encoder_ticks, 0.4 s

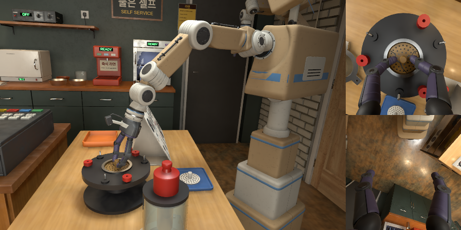R joints 142 5 -117 78 -84 54 64, 385 -139 474, 0 0 -100, 0 100 0, 126, tips 0 -74 146, 0 74 147. L joints -13 99 -70 61 -6 16 -96, 71 849 123, 3 37 -93, 100 -9 0, 28, tips 0 23 146, 0 -22 146. Torso joints 607. Base. Camera -576 1113 480, 77 -58 -27, -59 -81 4
3660,2101,719,2938,1093,2662,2773,126,0,-74,146,0,74,147,1904,3174,1250,2738,1985,2231,958,28,0,23,146,0,-22,146,607,0,0,2048

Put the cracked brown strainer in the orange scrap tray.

3660,2101,719,2938,1093,2662,2773,126,0,-74,146,0,74,147,1904,3174,1250,2738,1985,2231,958,10,0,12,146,0,-13,146,607,0,0,2048
